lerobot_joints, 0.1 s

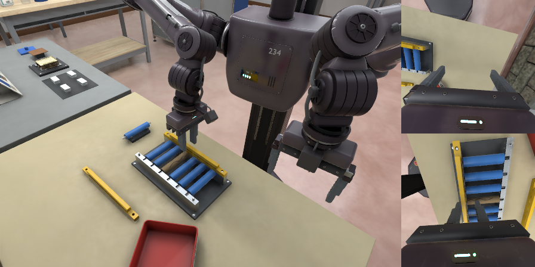R joints 127 24 -113 111 -71 28 -88, 428 -68 97, 1 0 -100, 99 -12 1, 32. L joints -26 143 40 108 -73 43 145, 451 242 185, 0 0 -100, 0 100 0, 110. Torso joints 630. Base. Camera 808 245 570, -61 -43 -66, -58 81 1
{"right_j1.pos": 127.1, "right_j2.pos": 23.7, "right_j3.pos": -113.4, "right_j4.pos": 110.8, "right_j5.pos": -70.9, "right_j6.pos": 28.1, "right_j7.pos": -88.2, "right_grip.pos": 29, "left_j1.pos": -26.0, "left_j2.pos": 142.6, "left_j3.pos": 40.2, "left_j4.pos": 108.3, "left_j5.pos": -73.5, "left_j6.pos": 43.1, "left_j7.pos": 145.3, "left_grip.pos": 100, "t1.pos": 630.3, "forward.pos": 0.0, "left.pos": 0.0, "turn_left.pos": 0.0}

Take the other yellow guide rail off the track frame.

{"right_j1.pos": 125.2, "right_j2.pos": 23.2, "right_j3.pos": -112.9, "right_j4.pos": 112.8, "right_j5.pos": -69.9, "right_j6.pos": 26.2, "right_j7.pos": -85.3, "right_grip.pos": 29, "left_j1.pos": -26.1, "left_j2.pos": 142.6, "left_j3.pos": 40.2, "left_j4.pos": 108.2, "left_j5.pos": -73.5, "left_j6.pos": 43.1, "left_j7.pos": 145.3, "left_grip.pos": 100, "t1.pos": 630.3, "forward.pos": 0.0, "left.pos": 0.0, "turn_left.pos": 0.0}
